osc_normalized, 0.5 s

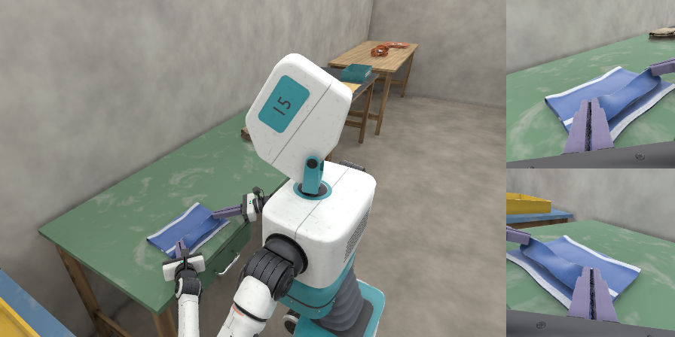R 512 -74 851, 79 57 -24, 59 -81 0, 4. L 511 130 850, 79 -56 -24, -58 -81 1, 4. Base. Camera -202 632 1681, 51 -69 -52, -81 -58 -2

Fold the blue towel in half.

[-0.008, -0.011, -0.006, 0.000, 0.001, 0.010, 0.32, -0.015, 0.016, -0.005, 0.005, 0.001, -0.010, 0.31, 0.000, 0.000, 0.000]
